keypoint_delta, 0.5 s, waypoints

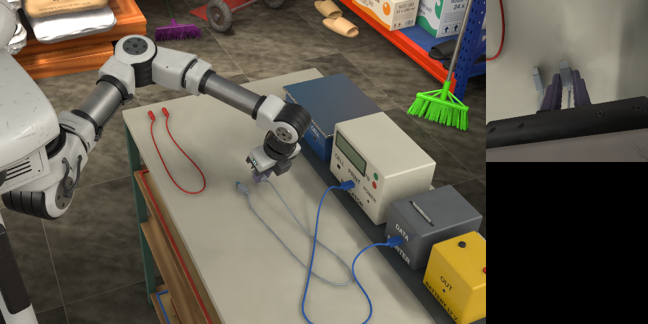R 48 965 1147, -24 91 35, 80 -1 59, 17. Base. Camera 999, 0 63 78, 100 0 0

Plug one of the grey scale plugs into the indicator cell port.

R499448484562498542542499500
